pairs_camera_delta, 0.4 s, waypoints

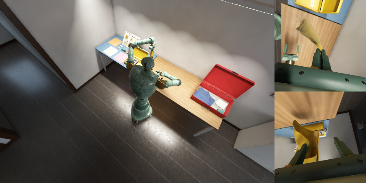R 300 -314 1952, -67 -21 72, -62 69 -37, 78. L 236 -638 1745, 21 26 94, 56 -83 10, 3. Base. Camera 1720, 1 -52 -86

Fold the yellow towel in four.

R: position x=-5 y=+1 z=+5 rotation rx=-1.7 ry=-2.3 rz=+3.5 grip=+3 | L: position x=+0 y=+0 z=+0 rotation rx=+0.0 ry=+0.0 rz=+0.1 grip=-2
